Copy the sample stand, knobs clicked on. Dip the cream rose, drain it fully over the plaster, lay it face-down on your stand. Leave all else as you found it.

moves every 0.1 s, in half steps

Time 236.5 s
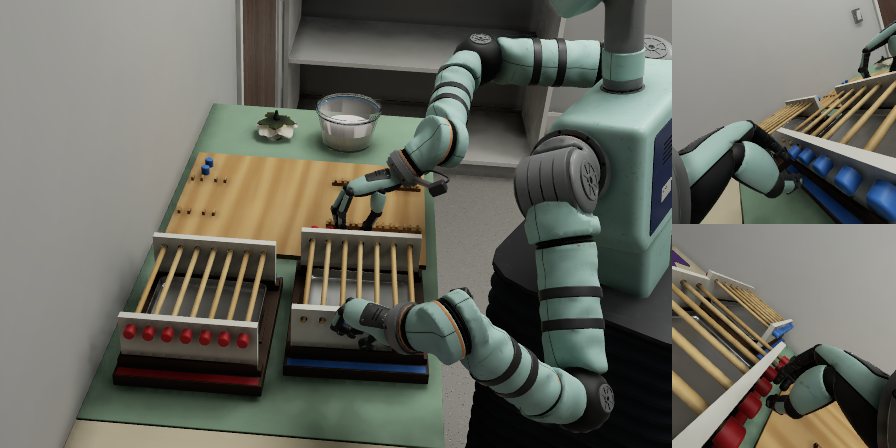C533 R518701555477596482403476497014t513526605i519552605m506553605e575657635 L517700487482588544589534469010t513477604i513445605m505464562e597717478

R504496489 L504496511
R504498489 L504498513
R506496487500498500500e499512486 L503498516
R507496484i502503501e500516488 Li500497501
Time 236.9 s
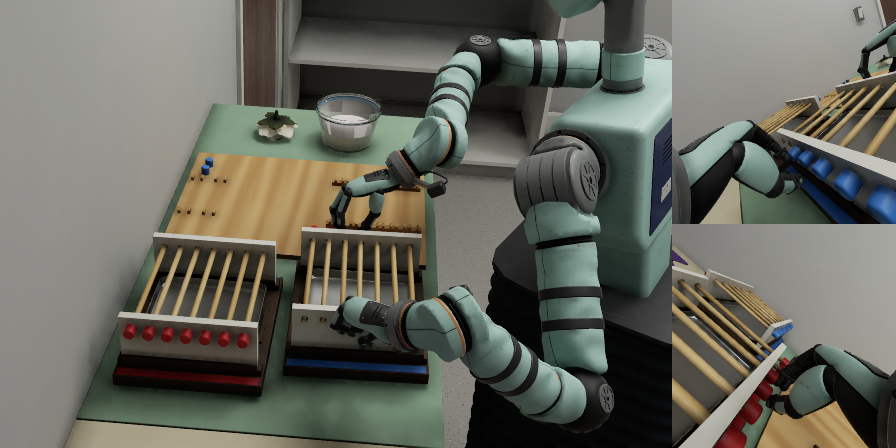C533 R517701555477596483403476498013t513526605i518550604m506553605e575658634 L517700488482588543589534470010t513477604i513446605m505464562e597717478

Ri503504501 L504498513i500496501
Ri504505502 Li500495501
Ri504506502
Li500494501
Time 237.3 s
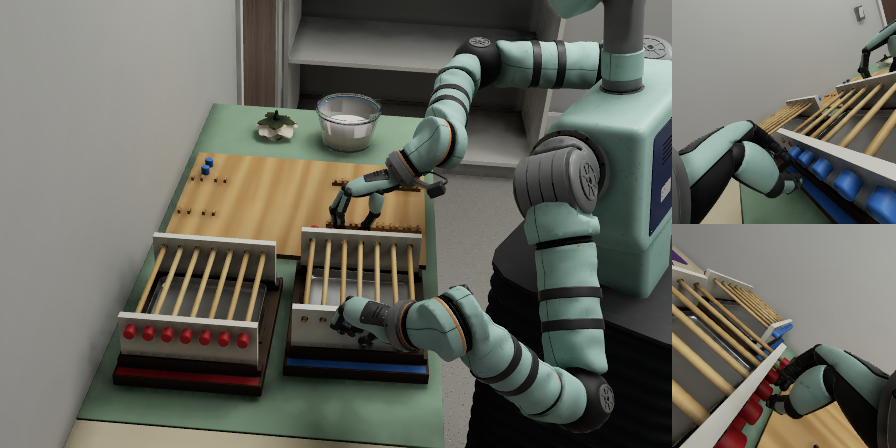C533 R517701555477596483403476498013t513526605i518551605m506553605e575659634 L517700488481588543589533470010t513478604i513446605m505463562e597717478

Ri505506501
R508498490 L504498509
R504498499500498500500i506506501e499490496 L503498504500502500500i500493502
R504496509500500500500e500476502 L503488495500500500500
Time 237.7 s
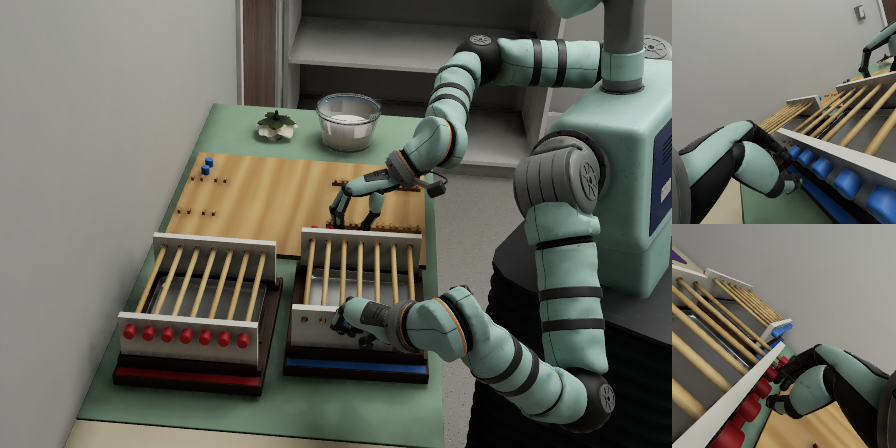C533 R517701555477596483403476498014t513526605i521552605m506553605e575658634 L517700487481588543590533471011t513478604i512444605m505463562e598717478

R508492523i505505501e501474518 L502472487i501494502
R517492540e503482538 L498452490t499502500i501494500e484472470
R530496555i498498500 L492432510498500500500i500501499e474458460
R543496567i496496500 L480428538496500499500e466454459
